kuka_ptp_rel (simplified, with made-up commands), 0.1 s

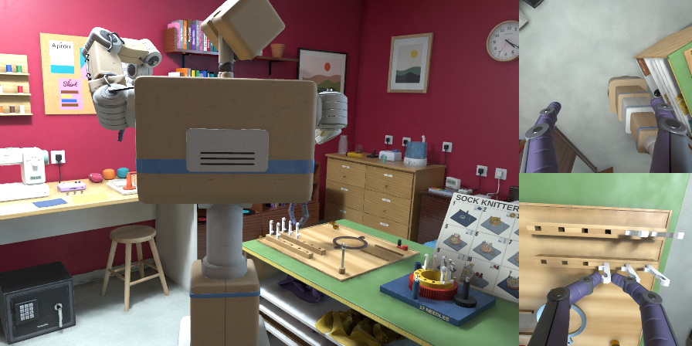R joints 80 18 -118 45 -60 13 93, 484 -310 870, 0 -1 -100, 86 51 0, 12, tips 0 -14 146, 0 15 147. L joints 129 20 -125 73 -84 40 -136, 454 280 1206, 0 0 -100, 0 -100 0, 126, tips 0 75 146, 0 -74 147. Torso joints 618. Base. Camera -1109 48 1380, 97 -12 -19, -12 -99 2

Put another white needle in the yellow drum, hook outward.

R: PTP_REL {A1 0.14, A2 0.07, A3 0.06, A4 0.19, A5 -0.12, A6 -0.04, A7 0.05}
R: GRIP(0.0)
R: SET_index({index_x 0.0, index_y 1.0, index_z -0.4})
L: PTP_REL {A1 -0.01, A2 -0.03, A3 -0.02, A4 -0.05, A5 0.00, A6 0.02, A7 -0.03}
